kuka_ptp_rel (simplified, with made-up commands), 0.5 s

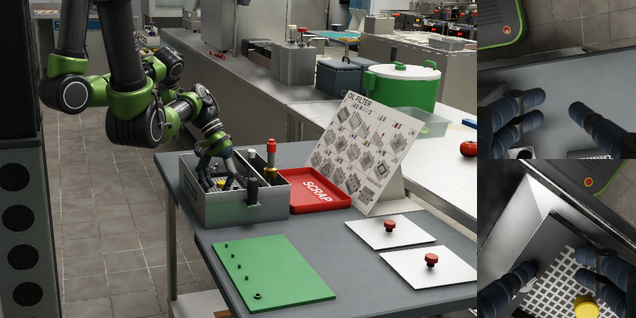R joints -56 8 83 -40 -101 -79, 372 79 87, 0 -1 -100, -65 76 -1, 36, tips 0 -28 146, 12 25 147, -12 25 146. L joints 30 -21 123 -28 -74 -134, 312 413 155, 0 0 -100, 26 97 0, 22, tips 0 20 146, 12 -19 146, -12 -19 146. Torso joints 815. Base. Camera -10 -1246 650, 30 89 -33, 95 -31 2

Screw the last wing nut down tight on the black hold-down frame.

R: PTP_REL {A1 -0.24, A2 1.74, A3 -2.41, A4 0.13, A5 0.30, A6 0.58}
R: GRIP(22.3)
R: SET_thumb({thumb_x 0.0, thumb_y 2.6, thumb_z -0.9})
L: PTP_REL {A1 0.04, A2 0.25, A3 -0.27, A4 0.04, A5 -0.04, A6 -0.07}
L: GRIP(22.5)
SET_base({forward -0.1, left -0.3, turn_left -0.06})
